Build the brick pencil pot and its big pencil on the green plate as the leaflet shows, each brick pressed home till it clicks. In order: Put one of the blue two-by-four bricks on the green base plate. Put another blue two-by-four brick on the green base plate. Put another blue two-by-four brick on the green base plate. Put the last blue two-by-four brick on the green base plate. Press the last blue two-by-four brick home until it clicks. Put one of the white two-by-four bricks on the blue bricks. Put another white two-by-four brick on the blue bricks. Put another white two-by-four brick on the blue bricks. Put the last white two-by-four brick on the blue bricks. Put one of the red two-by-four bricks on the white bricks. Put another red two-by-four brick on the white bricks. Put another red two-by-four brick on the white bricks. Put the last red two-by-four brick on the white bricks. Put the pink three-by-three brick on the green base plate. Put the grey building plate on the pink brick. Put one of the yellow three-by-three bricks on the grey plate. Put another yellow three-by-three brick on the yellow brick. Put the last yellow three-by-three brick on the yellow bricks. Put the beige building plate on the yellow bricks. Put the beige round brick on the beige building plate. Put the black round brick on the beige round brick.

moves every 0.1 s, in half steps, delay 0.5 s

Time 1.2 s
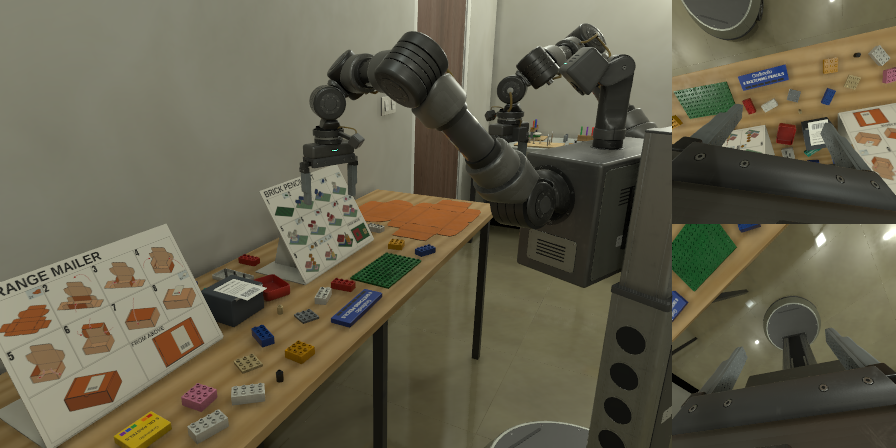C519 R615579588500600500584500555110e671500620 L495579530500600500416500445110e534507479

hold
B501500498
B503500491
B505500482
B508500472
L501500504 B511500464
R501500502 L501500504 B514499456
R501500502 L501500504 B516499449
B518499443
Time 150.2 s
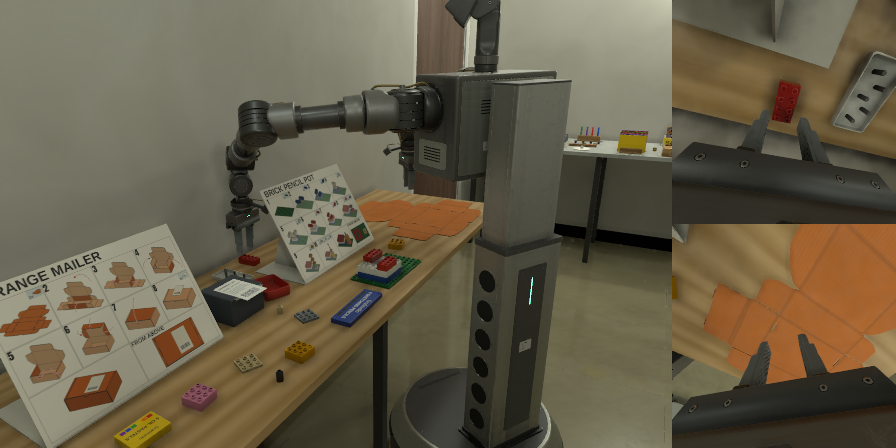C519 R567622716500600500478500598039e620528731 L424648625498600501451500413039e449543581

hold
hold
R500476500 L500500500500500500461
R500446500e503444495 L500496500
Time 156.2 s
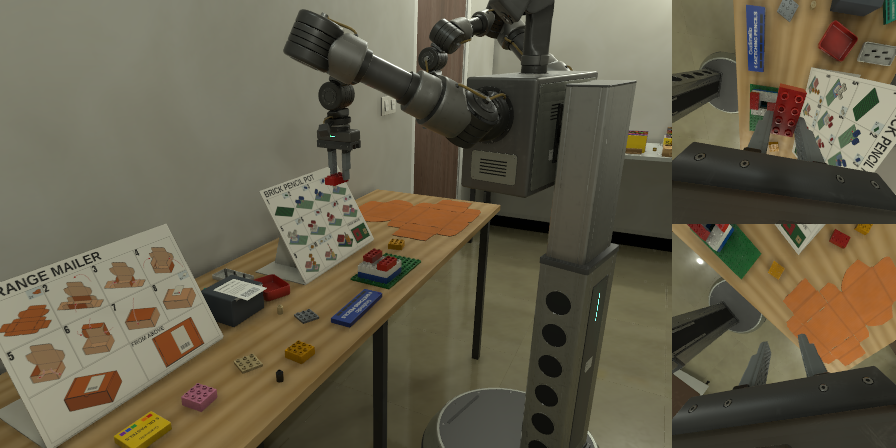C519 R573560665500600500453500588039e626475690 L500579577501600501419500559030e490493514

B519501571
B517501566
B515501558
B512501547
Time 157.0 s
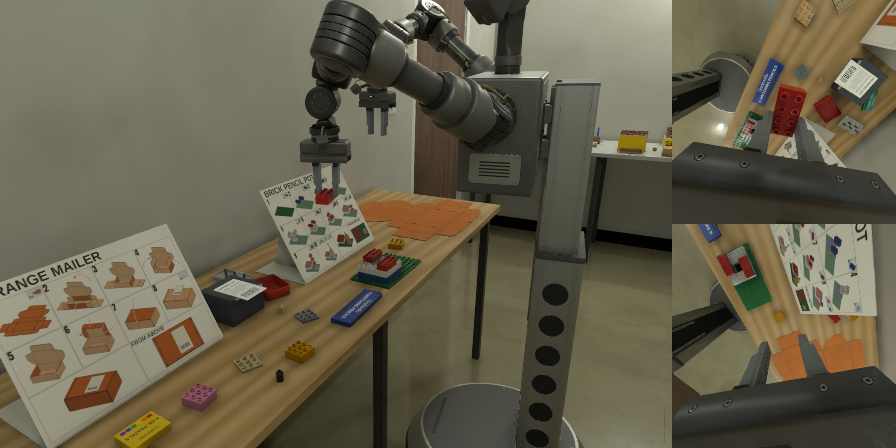C519 R527560641500600500422500563039e565475686 L494579532501600502403500522030e510493471

hold
hold
L498500500
hold
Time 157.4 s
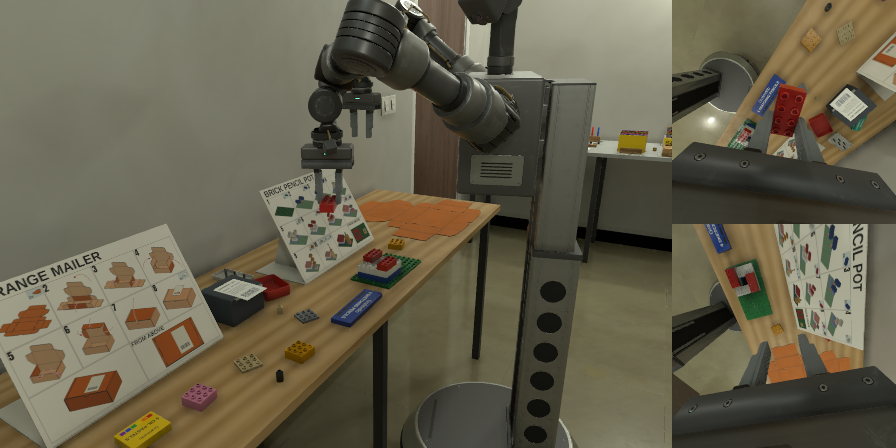C519 R518560634500600500417500556039e556475683 L495579522501600502401500514030e515493465

hold
hold
R512512517500498500500 L505504512500508500500
R524528537500494500500 L511510523500518500500
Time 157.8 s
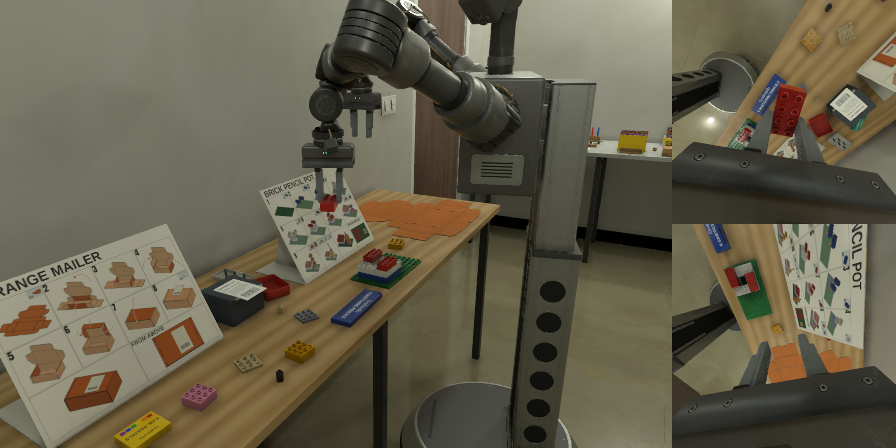C519 R519560634500600500417500556039e556475683 L495579523500600502401500514030e514493465

R535548558500490500500 L517518537500528500500
R539564574500488500500 L521526547500534500500
R542576581500488500500 L524532551500540500500
R538580580500488500500e523550572 L522536551500540500500
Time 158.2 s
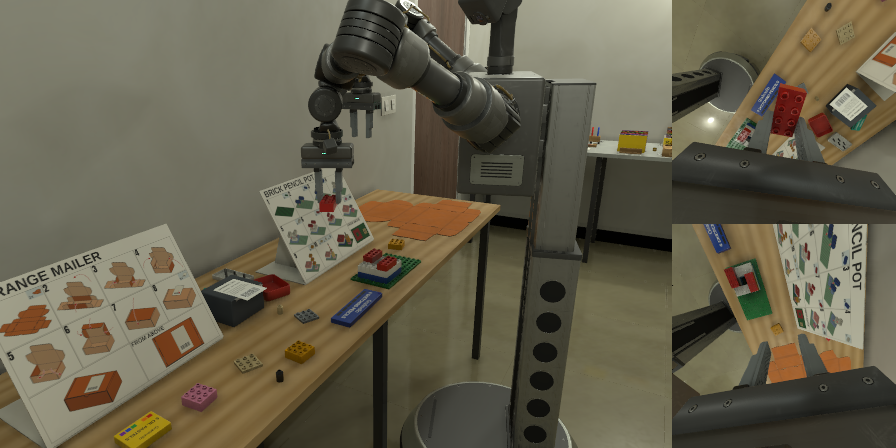C519 R519560635500600500417500556039e556475684 L495579523500600502401500514030e514493466

R532582578500486500500e524554568 L523538547500540500500
R526584579500486500500e523560566 L523538547500542500500
R517586581500486500500e520568561 L523538549502542500500
R506588582500486500500e519570554 L522538551502540500500
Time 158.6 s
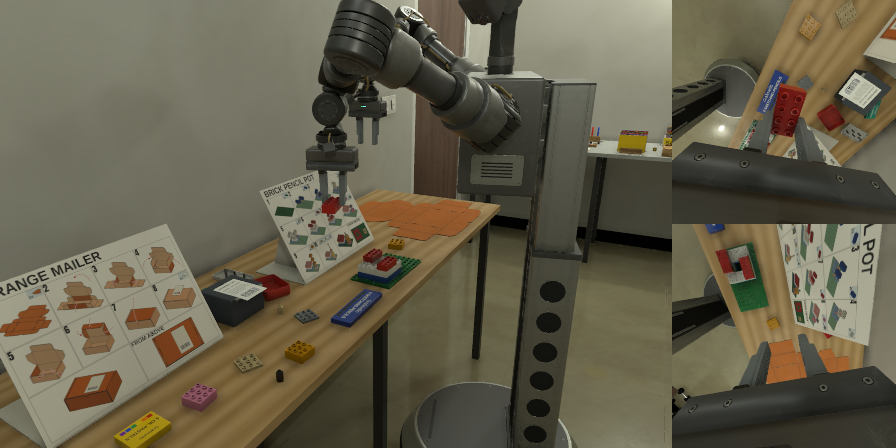C519 R526571647500600500414500550039e560483698 L499583531501600502406500534030e508493474

R494590581500486500500e517570548 L523538549500540500500
R484588579502488500500 L523538547500540500500
R475588574502488500500e506576533 L521540547500540500500
R467586572502486500500e503584528 L521540547500540500500
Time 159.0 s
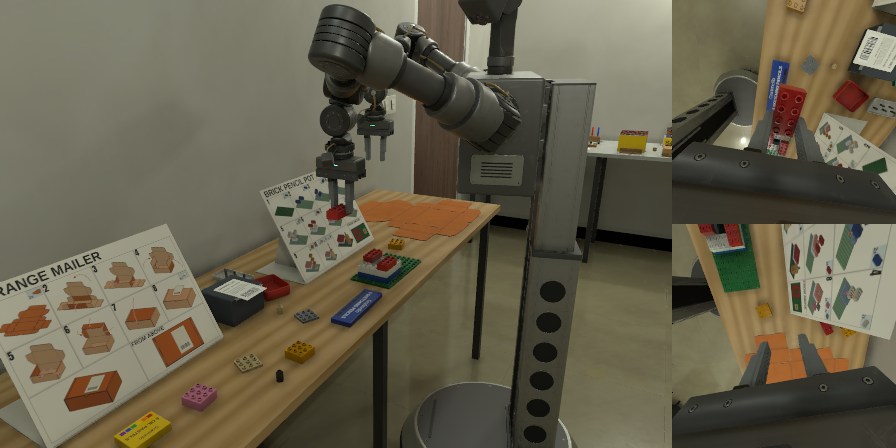C519 R532587663500600500409500542039e564495711 L503591540501600501420500560030e501496485

R458586570500486500500e498574518 L521538547500542500500
R452584568500486502500e488560505 L523538549500542500500
R447584565500488502500e484560500 L521540549502540500500
R441582561501488502500e475570492 L521540547502540499500
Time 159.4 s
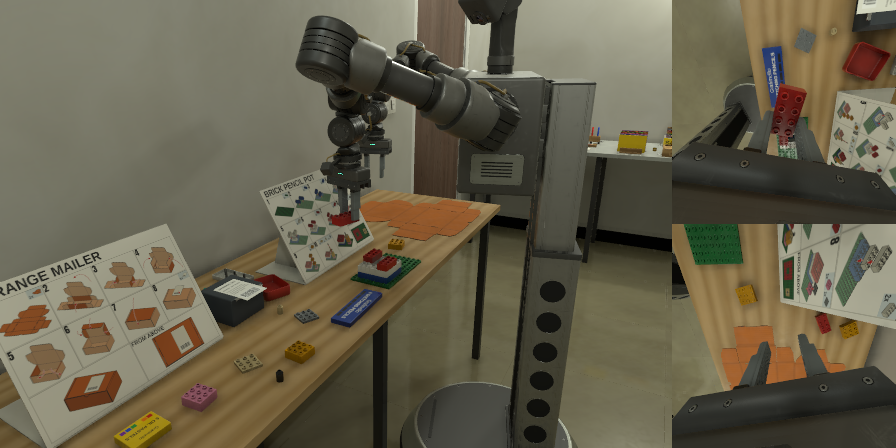C519 R531606679500600500406500533039e567510720 L508599551502600501440500580030e495500499

R445584556501488502500 L522542545500540498500
R449580545500488502500 L521540547500542500500e494530573
R468570527500490502500 L521540547500542500500e496528571
R485556509501492502500 L522540545500540500500
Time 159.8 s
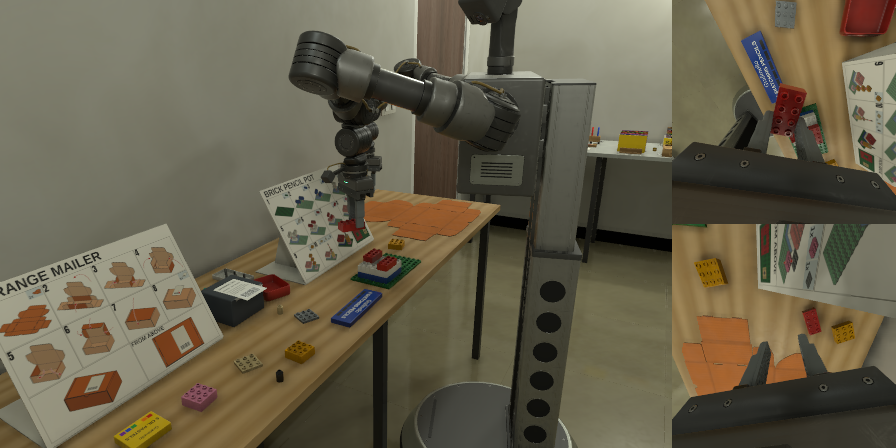C519 R522623693500600499403501524039e565524722 L512607560502600500466501594030e491506514

R497530497 L524542545502540500500
L522542545502540500500
R499498498 L522544545500542500500
L520544542500540500500
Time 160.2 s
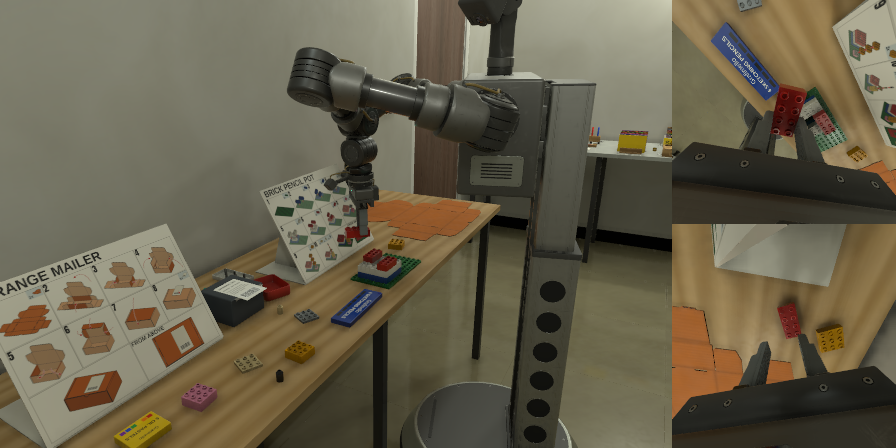C519 R512642705500600500401501515039e560536719 L517616571502600500498500600030e489512528

L514546533502538500500
L509550521502536500500
L504544507500530500500
L502532500500522500500
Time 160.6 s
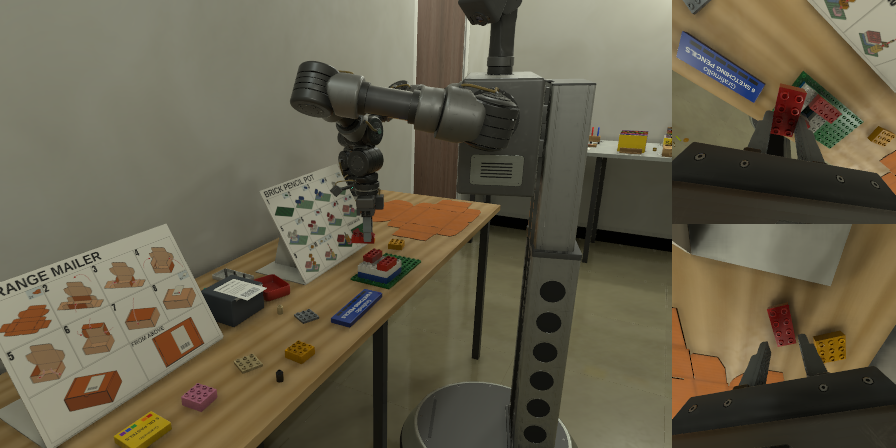C519 R512646704500600500401500513039e559539718 L522625580503600499526500597030e490521541

L500518500
R500500500
L500500500
hold
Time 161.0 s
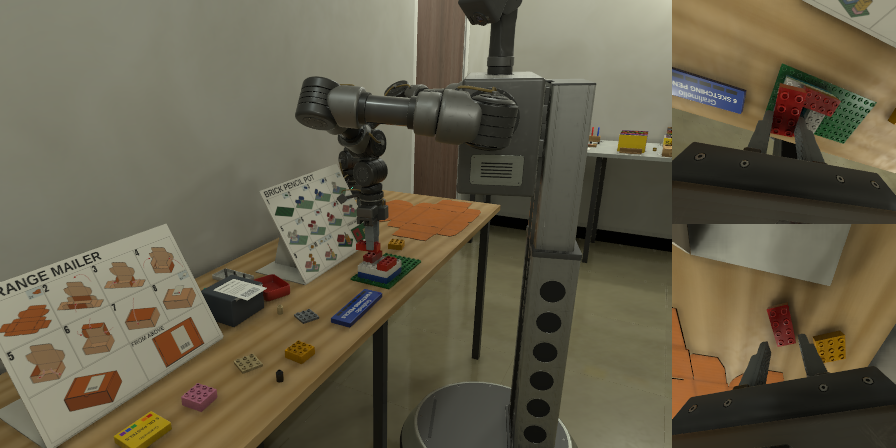C519 R512646704499600500401499513039e559539718 L524634585502600499549500587030e491529548

hold
hold
L499512498
L499524498
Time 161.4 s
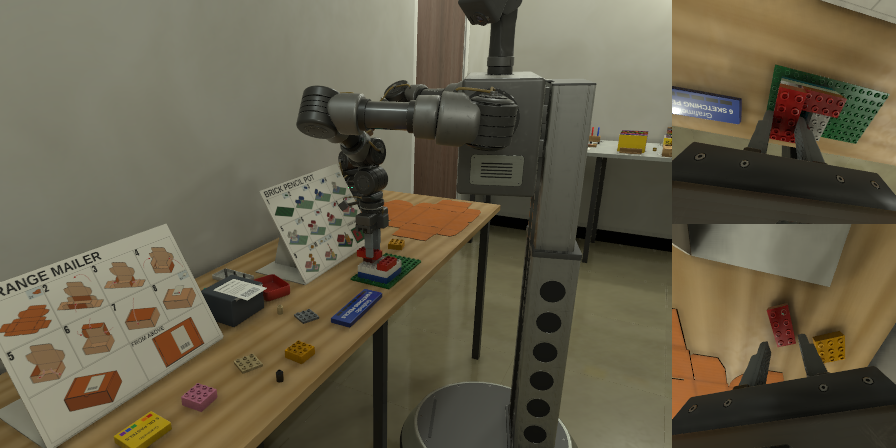C519 R512646704499600500401499513039e559539718 L524637585502600499553500585030e491531548

L502528499500502500500e503518511
L506524501e503514511
L504516501
L502510500
L500508500
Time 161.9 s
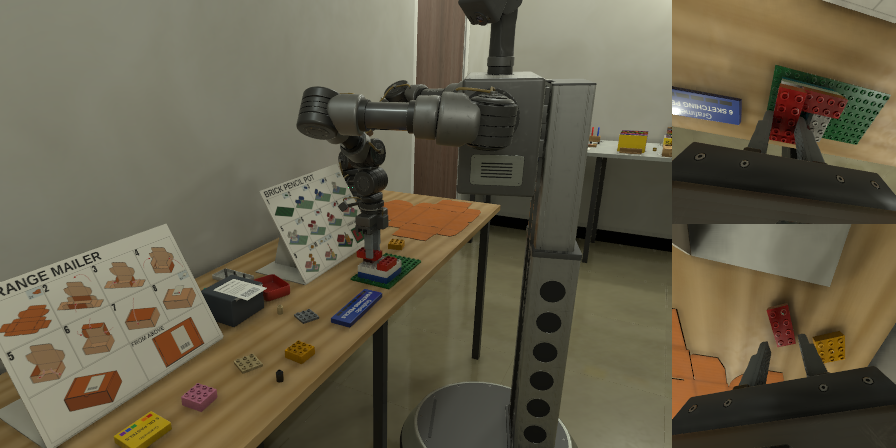C519 R512646704499600500401499513039e559539718 L524639585502600499553500585030e491533548

L500508500
L500506498
hold
L500506498500500500500
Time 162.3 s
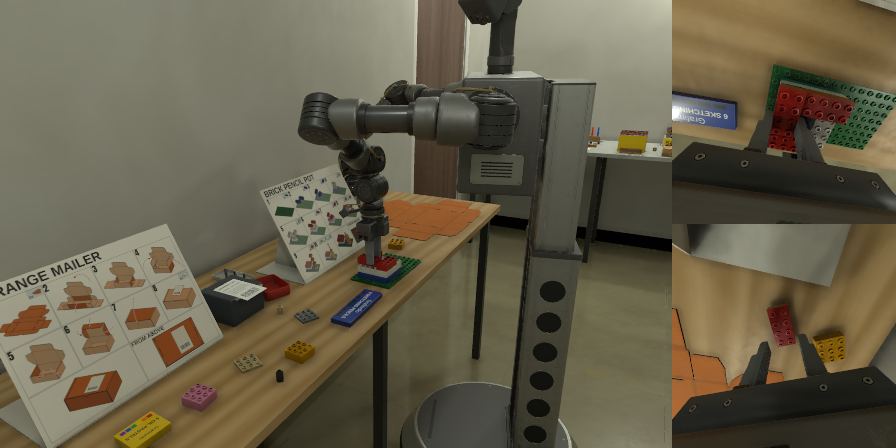C519 R512646704499600500401499513039e559539718 L524643585502600499554500584030e491536549

hold
hold
L500504498500500500511
hold
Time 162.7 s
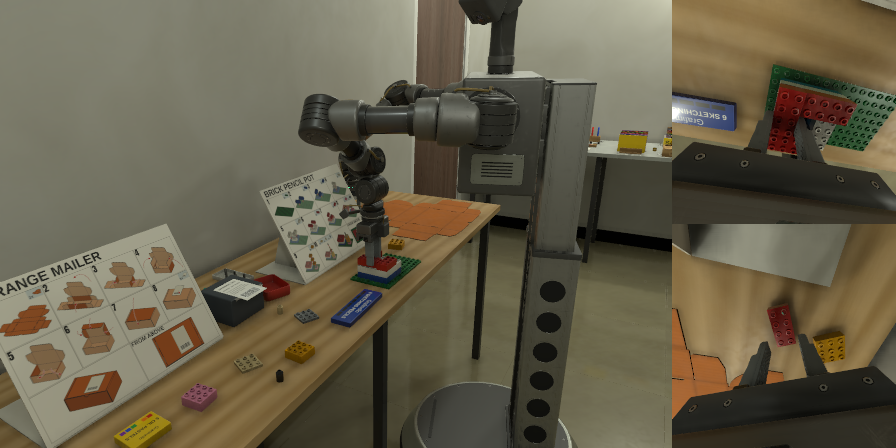C519 R512646704499600500401499513039e559539718 L524643585502600499554500584030e491536549

hold
L500504500
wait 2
L500494500
L500484498
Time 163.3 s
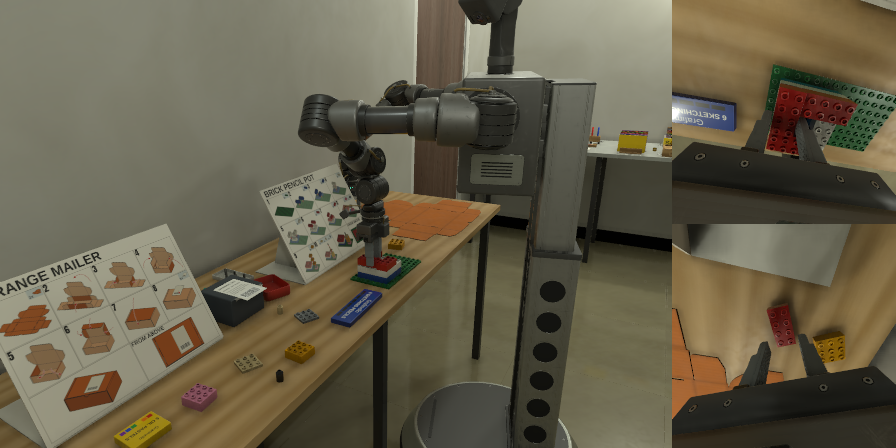C519 R512646704500600500401499513039e559539718 L524644585502600499554500584041e491537549

L500474498
L500468500
L500472500
L500484500
hold
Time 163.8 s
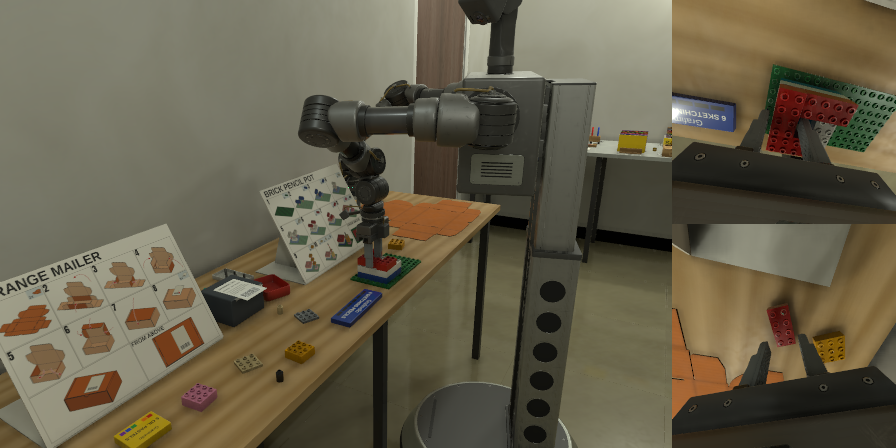C519 R512646704499600500401499513039e559539718 L524643585502600499554500584041e491536549

hold
hold
L495500505500500502460
L487500509501500502500
